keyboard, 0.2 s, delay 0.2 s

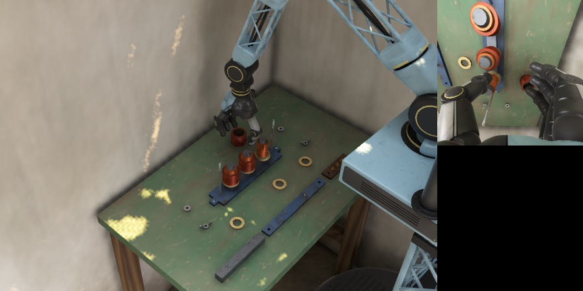R 60 1322 1405, 0 100 0, -74 0 68, 79, tips 0 -49 176, 30 47 178, 0 53 178, -30 47 178. Camera 2269, -1 70 71, 100 1 0

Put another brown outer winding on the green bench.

> d9 f25 s16 x4 middle 0 -1 0
